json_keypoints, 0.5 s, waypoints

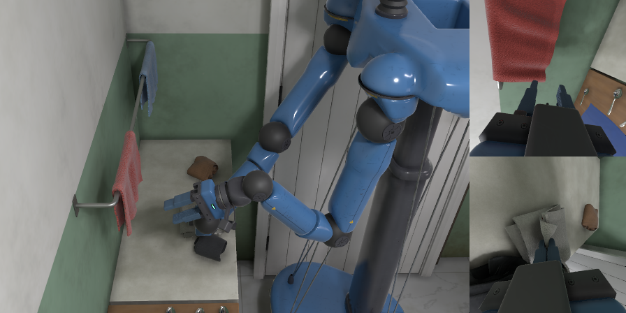R 523 1 819, 12 -72 -69, 0 -69 72, 6. L 578 285 1135, 93 0 -37, -37 0 -93, 40. Base. Camera 475 1187 2014, -4 -79 -62, -100 4 2
{"right": {"points": [508.8, 86.8, 901.6, 523.2, 10.0, 809.6, 523.2, -8.1, 828.4]}, "left": {"points": [466.7, 285.7, 1179.7, 566.6, 285.3, 1106.7, 589.3, 285.4, 1162.8]}, "base": [0.0, 0.0, 0.000]}

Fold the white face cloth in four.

{"right": {"points": [509.1, 87.0, 903.1, 523.4, 9.3, 811.9, 523.3, -7.4, 829.3]}, "left": {"points": [466.9, 285.9, 1180.3, 566.8, 285.4, 1107.4, 589.5, 285.5, 1163.4]}, "base": [0.1, 0.0, 0.000]}
